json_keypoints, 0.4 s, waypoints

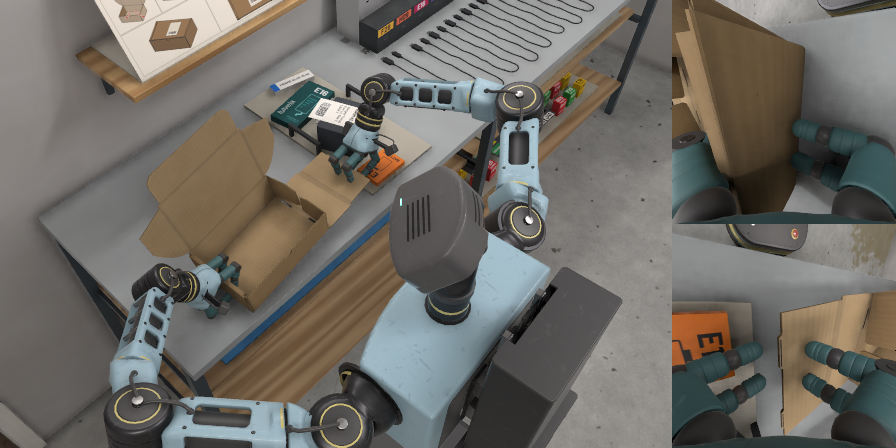R 493 -289 40, -1 50 -87, -1 87 50, 36, tips 19 -26 110, 19 26 111, -19 26 111, -19 -26 110. L 507 85 12, 1 -65 -76, -1 76 -65, 14, tips 19 15 108, 19 -15 107, -19 -15 107, -19 14 108. Base. Camera -169 466 1122, 43 -46 -78, -76 -65 -3
{"right": {"points": [493.8, -348.1, 144.5, 493.3, -313.1, 26.3, 492.8, -264.4, 54.1], "thumb": [18.6, -26.1, 110.3], "index": [18.6, 26.2, 110.8], "middle": [-18.6, 25.9, 110.5], "ring": [-18.6, -25.9, 110.4]}, "left": {"points": [506.0, 162.7, 102.7, 507.3, 97.4, 0.6, 507.6, 71.9, 22.4], "thumb": [18.6, 14.6, 107.6], "index": [18.6, -15.2, 106.8], "middle": [-18.6, -14.7, 107.4], "ring": [-18.6, 14.4, 107.7]}, "base": [0.0, 0.0, 0.000]}

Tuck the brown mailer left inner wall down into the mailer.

{"right": {"points": [505.0, -306.6, 147.9, 504.3, -271.7, 29.7, 503.9, -222.8, 57.5], "thumb": [18.6, -26.8, 110.4], "index": [18.6, 26.5, 110.9], "middle": [-18.6, 26.2, 110.6], "ring": [-18.6, -26.0, 110.3]}, "left": {"points": [505.1, 151.7, 101.3, 506.0, 96.2, -6.6, 506.4, 66.5, 14.8], "thumb": [18.6, 17.0, 107.5], "index": [18.6, -17.2, 106.9], "middle": [-18.6, -16.7, 107.4], "ring": [-18.6, 16.8, 107.7]}}
